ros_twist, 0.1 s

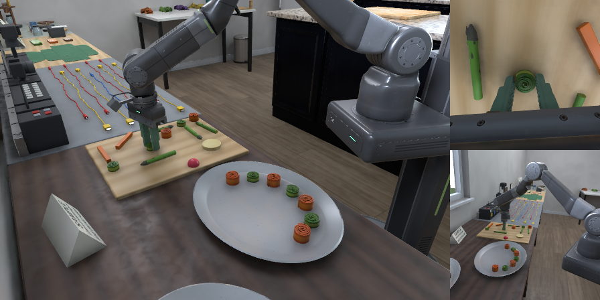R 725 -54 28, -1 0 -100, 64 -77 0, 30. Camera 631 793 461, -12 -87 -49, -99 15 -2

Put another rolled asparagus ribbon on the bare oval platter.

twist: {linear: {x: 0.007, y: 0.000, z: 0.002}, angular: {x: 0.00, y: -0.06, z: 0.00}}
gripper: {position: 0.027}
